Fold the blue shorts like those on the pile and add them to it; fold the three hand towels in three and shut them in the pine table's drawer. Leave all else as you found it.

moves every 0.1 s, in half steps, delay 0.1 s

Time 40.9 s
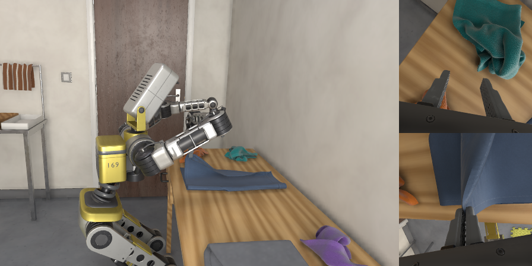C514 R495624612494597525524526406004e522562530 L539618702529594519554500416050e453578681

hold
R500500500
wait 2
R496510510494502498500
R494520517485504498500
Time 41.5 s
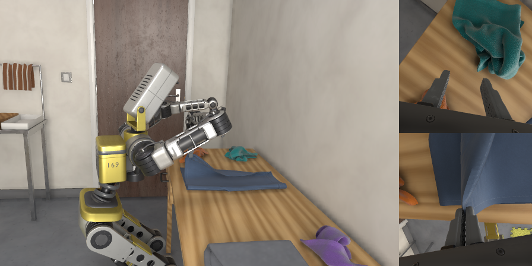C514 R495624612494597525524525406004e522562532 L539618702529594519554500416050e453578681

R492524521483504496500
R492524521483504496500
R492524521483504496500
R492524521483504496500
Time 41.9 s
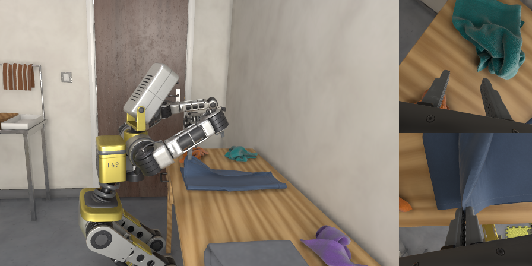C514 R493630617497599510521511403004e518563544 L539618702529594519554500416050e453578681

R493522519484506495500
R493522519486504496500
R494524517487502499500
R495524516487502499500
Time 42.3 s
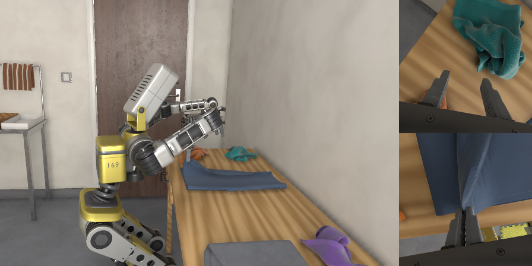C514 R492634621500600500519500402004e514565554 L539618702529594519554500416050e453578681

R495524516489500498500
R493524515489500498500
R495524516489500498500
R495522516489500498500
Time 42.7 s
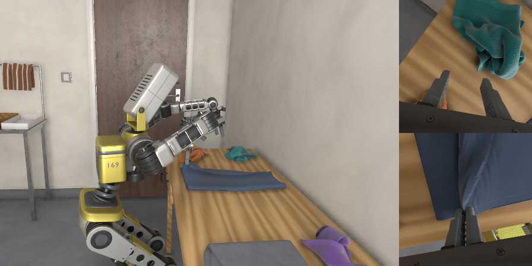C514 R490640624501600492518491402004e510569562 L539618702529594519554500416050e453578681

R496522514489500498500
R496524514489500498500
R495524516489500498500
R495522516490500496500
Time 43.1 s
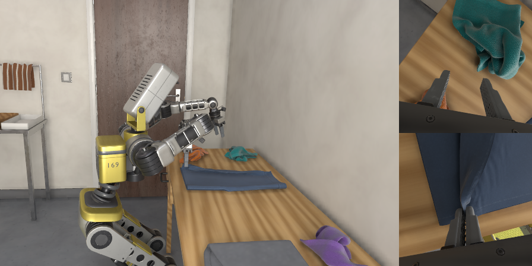C514 R489645627503599483518483403004e506574569 L539618702529594519554500416050e453578681

R496512510
R498504503498500499500
hold
hold
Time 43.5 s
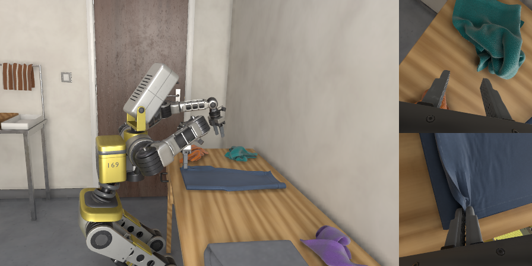C514 R489647629504598480518479404004e503576572 L539618702529594519554500416050e453578681

hold
R497500501503500502526
R499494502507500504540
R502474501510500504530
R504454498511500502500
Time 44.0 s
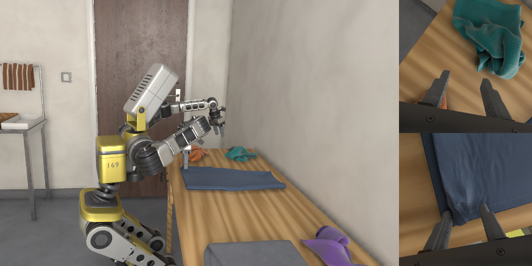C514 R489645629502599484519484403045e505574570 L539618702529594519554500416050e453578681

R504444498512500500500
R506442494511500502515
R513440483509502501500e513460461
R523438467506502499500e514456452
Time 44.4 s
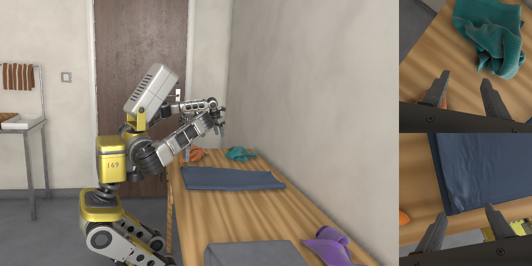C514 R490632627502600492518492402060e508566562 L539618702529594519554500416050e453578681

R526436460504500498500
R526436460502500497500
R526436460504502498500
R526436460
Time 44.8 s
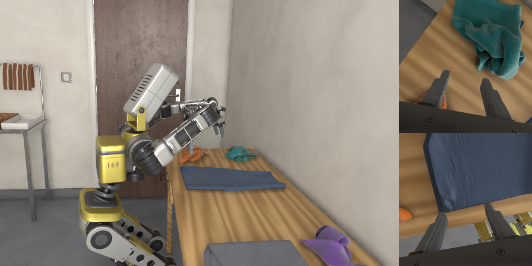C514 R496618618504600495517494402060e511558551 L539618702529594519554500416050e453578681

R527438461502502497500
R527438461502502497500
R526436460504500498500
R526436460504500498500e498474451
